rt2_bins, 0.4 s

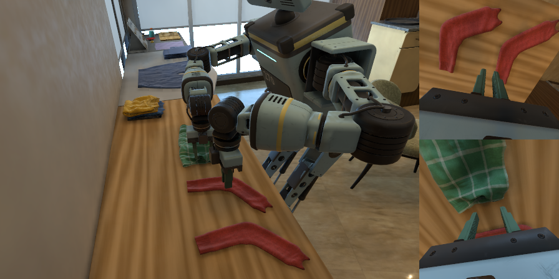R 436 117 855, -1 1 -100, -99 13 1, 49. L 424 386 952, 0 1 -100, 0 100 1, 16. Base. Camera 579 905 1445, -18 -82 -55, -97 23 -4

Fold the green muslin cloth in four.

0 154 118 136 126 128 134 185 128 128 128 128 128 128 219 128 128 128
